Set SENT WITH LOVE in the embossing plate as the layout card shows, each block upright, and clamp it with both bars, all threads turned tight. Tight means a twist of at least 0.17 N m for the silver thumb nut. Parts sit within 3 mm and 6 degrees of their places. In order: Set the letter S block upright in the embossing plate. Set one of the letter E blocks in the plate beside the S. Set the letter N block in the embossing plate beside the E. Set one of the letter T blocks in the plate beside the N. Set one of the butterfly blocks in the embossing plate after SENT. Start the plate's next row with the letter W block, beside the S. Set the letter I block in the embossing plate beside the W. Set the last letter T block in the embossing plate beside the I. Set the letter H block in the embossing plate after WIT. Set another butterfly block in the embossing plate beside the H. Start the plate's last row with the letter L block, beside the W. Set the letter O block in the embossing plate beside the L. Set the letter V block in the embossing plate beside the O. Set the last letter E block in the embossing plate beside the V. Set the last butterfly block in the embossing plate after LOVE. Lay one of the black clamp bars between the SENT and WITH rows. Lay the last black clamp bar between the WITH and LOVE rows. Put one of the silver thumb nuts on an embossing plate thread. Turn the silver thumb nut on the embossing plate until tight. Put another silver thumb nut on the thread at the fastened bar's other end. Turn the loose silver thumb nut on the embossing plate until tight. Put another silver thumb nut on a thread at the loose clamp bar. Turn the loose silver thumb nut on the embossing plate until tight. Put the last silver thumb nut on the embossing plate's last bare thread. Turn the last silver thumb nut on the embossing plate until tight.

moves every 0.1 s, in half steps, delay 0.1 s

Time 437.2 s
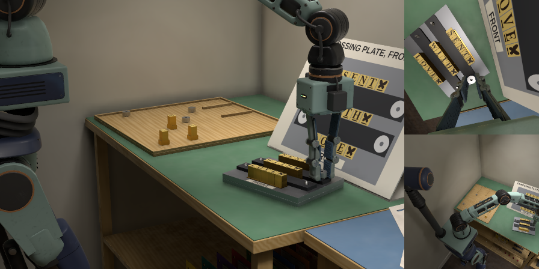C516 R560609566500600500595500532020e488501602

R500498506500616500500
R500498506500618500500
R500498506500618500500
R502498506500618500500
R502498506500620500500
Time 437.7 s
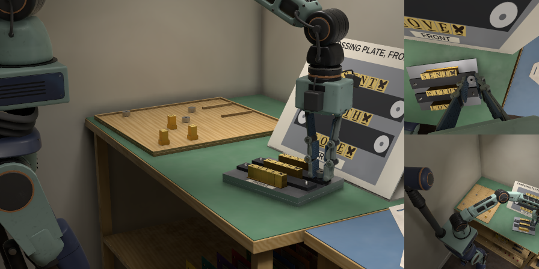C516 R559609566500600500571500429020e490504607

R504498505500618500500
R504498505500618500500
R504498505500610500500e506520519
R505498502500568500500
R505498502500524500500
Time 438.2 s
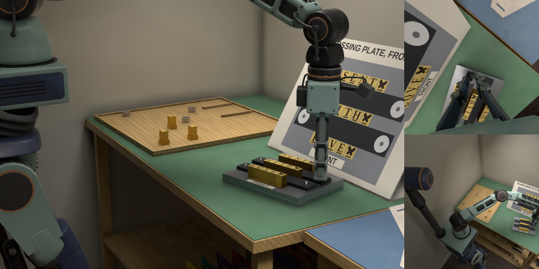C516 R559609566500600500474500404020e491508611

hold
hold
R503498501500450500510
R503498501500400500508
R503498501500380500500
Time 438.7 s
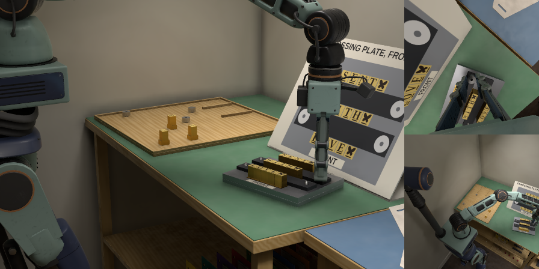C516 R559609567500600500493500400027e491508612

R499500498500380500500
R499500498500382500500
R499500498502378499500
R500500500502380499500
R500500500500384500500
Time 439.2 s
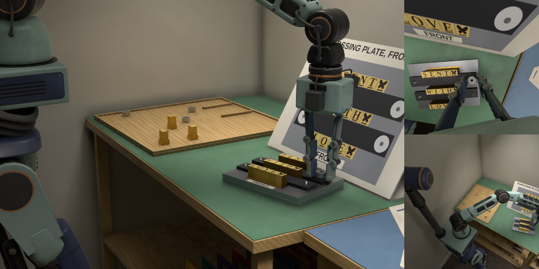C516 R559609566500600500588500452029e490504607

R500500500500382500500
R500500500501380502500e495494485
R500500500502382499500
R501500502502382499500
R499500498500382500500
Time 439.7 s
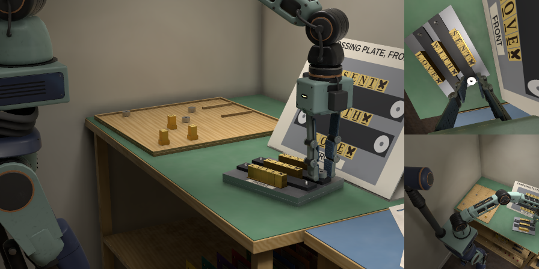C516 R559609566500600500582500557029e488501602

R500500500500382500500
R500500500501380502500
R500500500501380502500
R500500500502380499500
R500500500502382499500
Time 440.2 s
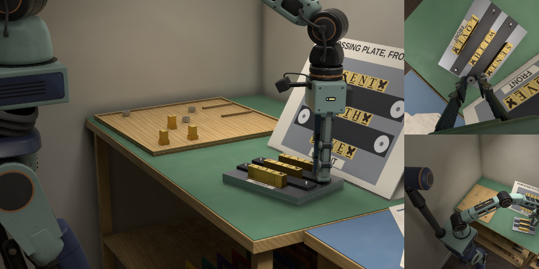C516 R560609566500600500485500599029e487500596

R500500500502380499500
R501500502500382500500e497498484
R500500500500380500500
R499500503502380499500
R499500498502382499500
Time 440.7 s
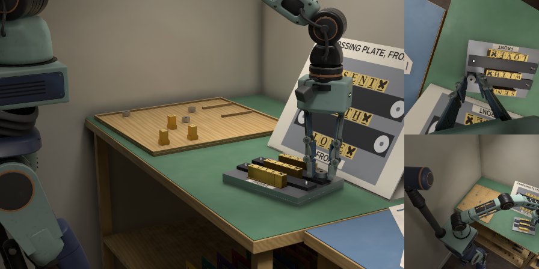C516 R560609566500600500404500529029e485498590

R500500500500382500500
R501500502500380500500
R500500500502380499500
R500500500502382499500
R500500500500390500500
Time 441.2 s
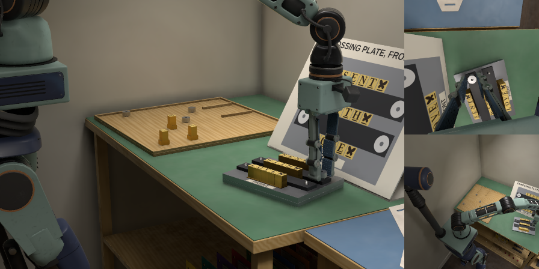C516 R560608566500600500431500427029e483499583

R500500500500430500500
hold
R500500500500498500500
R500500500500500500500
hold
R500500500500508500472
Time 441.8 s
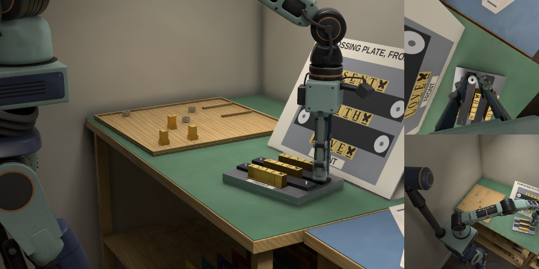C516 R560608566500600500467500405029e482500580

R500500500500546500500
R500500500500588500500
R501500502500608500500
R501500502498610501500
R501500502498612501500
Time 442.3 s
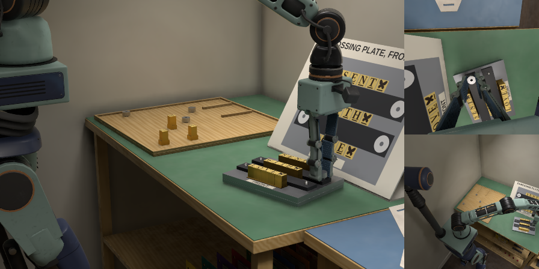C516 R559609566500600500417500444021e483499582

R500500500498612501500
R500500500498610501500
R500500500498608501500
R500500500498608501500e508500529
R498500501498612501500
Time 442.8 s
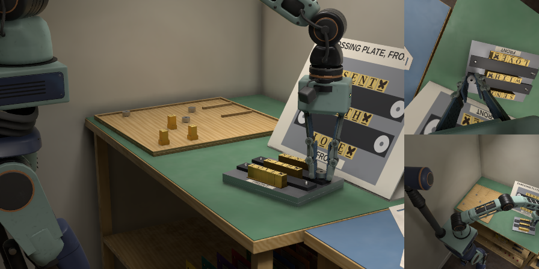C516 R560609566500600500410500543021e485499588

R498500501498610501500
R498500501498612501500
R498500501498612501500
R498500501498608501500
R498500501498610501500
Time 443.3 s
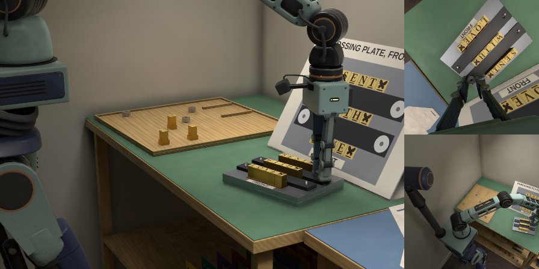C516 R560609566500600500491500600020e487499595

R499498503498612501500
R499498503498614501500
R499498503500606500500
R499498503500566500500
R501498502500526500500
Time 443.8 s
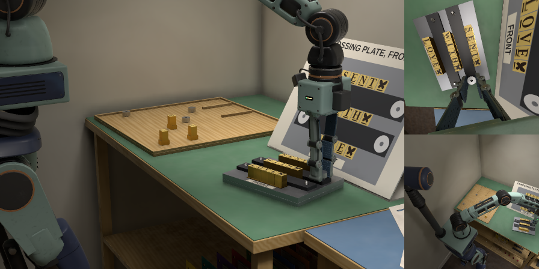C516 R559609566500600500576500565022e488501600

hold
hold
R500498500500550500500
R501498502500598500500
R501498502498616501500
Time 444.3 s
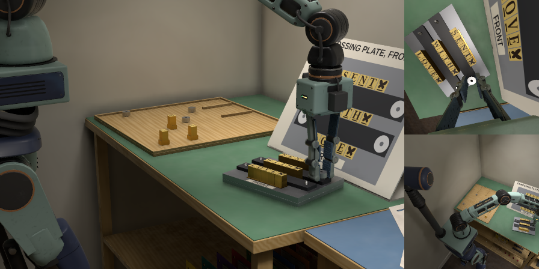C516 R559609566500600500592500539022e488501601

R500498500498618501500e506514525
R499498498500618500500
R499498498500612500500
R497498499498568501500
R498498501500524500500
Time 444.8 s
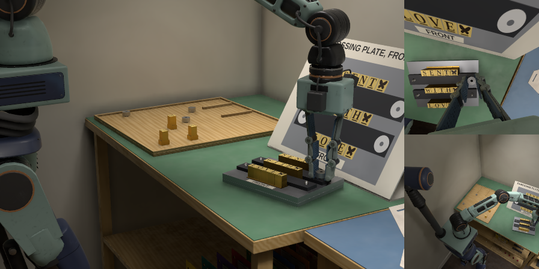C516 R560609566500600500581500441021e490504607

hold
hold
R499498503500502500512
hold
hold
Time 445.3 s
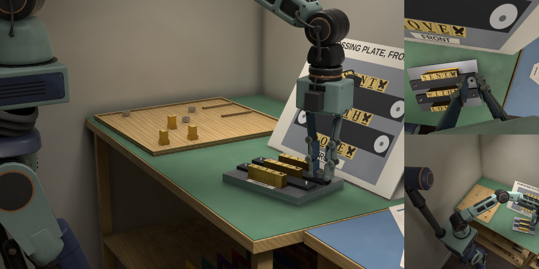C516 R559609566500600500578500437023e490504607

hold
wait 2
R499500498500500500467
hold
R500500500
hold
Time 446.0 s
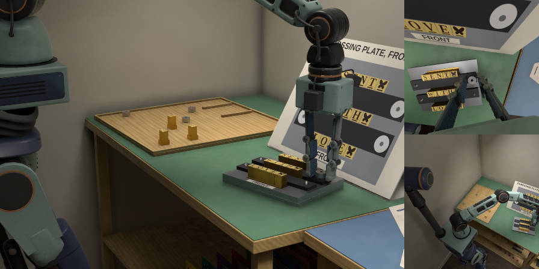C516 R559609566500600500578500437026e490504607

hold
hold
R499500503500518500500
R499500503500550500500
R499498503501574502500
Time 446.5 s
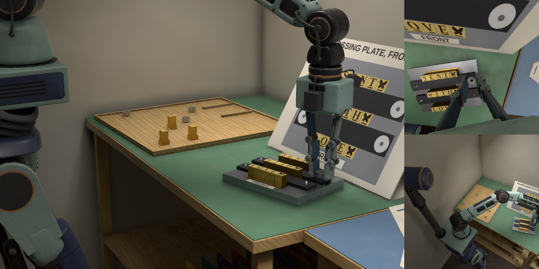C516 R559609566501600500575500434021e490504607

R498498501501582502500
R499498503500582500500
R499498503498582501500
R501496502500564500500
R501496502500534500500
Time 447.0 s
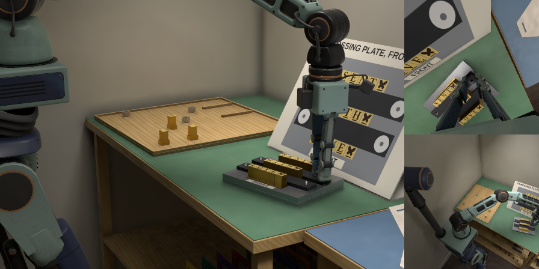C516 R559609566500600500514500401021e490507610

hold
hold
R499496503500502500511
hold
hold
